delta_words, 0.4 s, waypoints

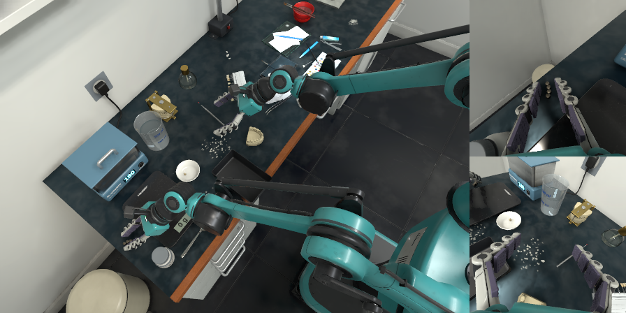R -87 762 533, -76 65 -2, -3 0 100, 102. L -351 860 172, -71 64 -28, -36 0 93, 30. Camera 887, -4 89 46, 100 4 0

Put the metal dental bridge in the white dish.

R right 0 L left 3 down 4 tipaway 0
